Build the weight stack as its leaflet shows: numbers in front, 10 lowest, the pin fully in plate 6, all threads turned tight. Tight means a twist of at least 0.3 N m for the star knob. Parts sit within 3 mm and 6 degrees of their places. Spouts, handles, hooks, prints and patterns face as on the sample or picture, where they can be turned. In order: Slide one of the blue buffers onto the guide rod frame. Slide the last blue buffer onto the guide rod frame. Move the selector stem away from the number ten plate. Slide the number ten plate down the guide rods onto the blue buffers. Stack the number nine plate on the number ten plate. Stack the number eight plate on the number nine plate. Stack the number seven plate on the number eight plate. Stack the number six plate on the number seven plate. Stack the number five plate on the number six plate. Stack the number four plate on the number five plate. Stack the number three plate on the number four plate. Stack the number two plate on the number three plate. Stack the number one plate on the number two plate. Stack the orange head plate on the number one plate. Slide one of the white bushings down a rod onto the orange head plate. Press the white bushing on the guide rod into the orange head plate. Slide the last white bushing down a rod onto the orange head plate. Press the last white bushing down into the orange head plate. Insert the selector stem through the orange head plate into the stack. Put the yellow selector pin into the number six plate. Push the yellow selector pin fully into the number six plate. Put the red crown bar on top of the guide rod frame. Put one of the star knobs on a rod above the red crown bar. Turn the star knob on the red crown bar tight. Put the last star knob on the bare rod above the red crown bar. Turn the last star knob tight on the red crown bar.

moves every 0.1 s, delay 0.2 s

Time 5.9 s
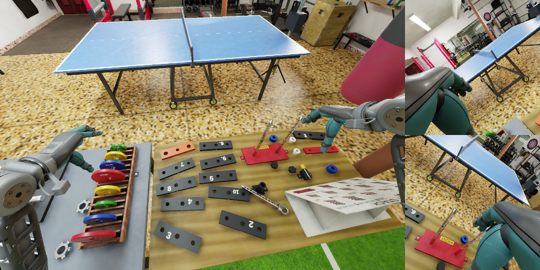C551 R590591325500600500499500600096t515488623i521606624m504606625r487607622e625602242 L414598316500592539501539408096t515512623i521394624m504394625r487393622e395635222 E499552

B511501499
B511501499
B511502498
B511502498
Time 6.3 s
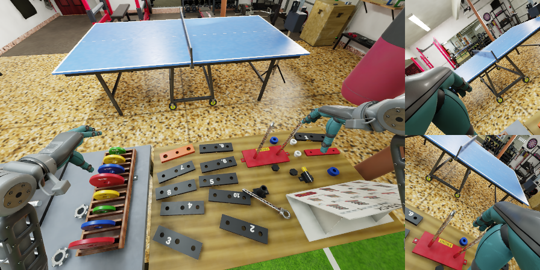C551 R590591325500600500499500600096t515488623i521606624m504606625r487607622e625602243 L414598316500592539501539408096t515512623i521394624m504394625r487393622e395635222 E499552

B511501498
B511501499
B511502498
B510502499
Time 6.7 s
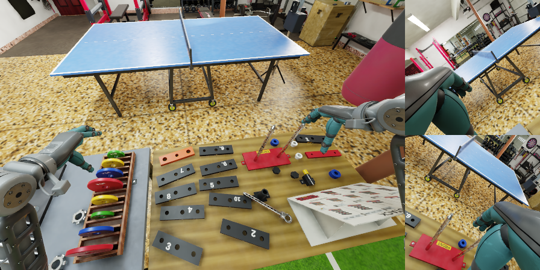C551 R590591325500600500499500600096t515488623i521606624m504606625r487607622e625602242 L414598316500592539501539408096t515512623i521394624m504394625r487393622e395635222 E499552

B509501499
B509501499
B508501498
B507501499
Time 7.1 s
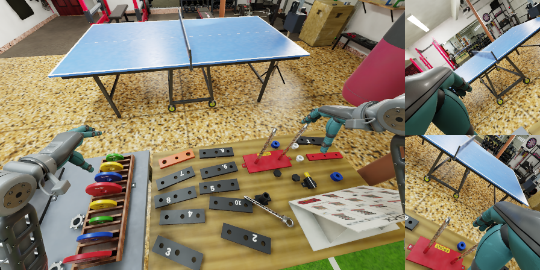C551 R590591325500600500499500600096t515488623i521606624m504606625r487607622e625602242 L414598316500592539501539408096t515512623i521394624m504394625r487393622e395635222 E499552

B506501499
B505501499
B504501499
B503501500
